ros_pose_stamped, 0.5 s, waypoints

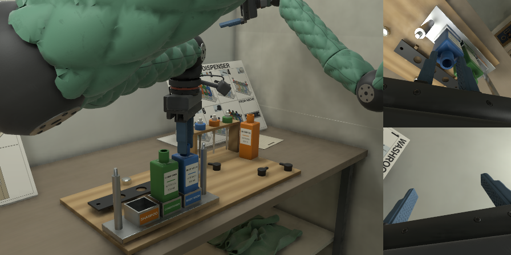R 937 -289 467, 60 76 -25, -18 44 88, 110. L 611 184 163, 0 0 -100, -48 87 0, 33. Base. Camera 7 753 444, 69 -67 -28, -70 -72 0
right_pose: {position: {x: 0.9369, y: -0.2890, z: 0.4667}, orientation: {x: 0.099, y: 0.786, z: 0.521, w: 0.318}}
right_gripper: {position: 0.1100}
left_pose: {position: {x: 0.6115, y: 0.1843, z: 0.1635}, orientation: {x: 0.250, y: -0.968, z: 0.001, w: 0.003}}
left_gripper: {position: 0.0333}
base: {forward: 0.0000, left: 0.0000, turn_left: 0.000}

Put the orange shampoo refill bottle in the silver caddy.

right_pose: {position: {x: 0.9373, y: -0.2895, z: 0.4658}, orientation: {x: 0.097, y: 0.788, z: 0.518, w: 0.318}}
left_pose: {position: {x: 0.6410, y: 0.0999, z: 0.2035}, orientation: {x: 0.173, y: -0.985, z: 0.000, w: 0.000}}
base: {forward: 0.0000, left: 0.0001, turn_left: 0.001}
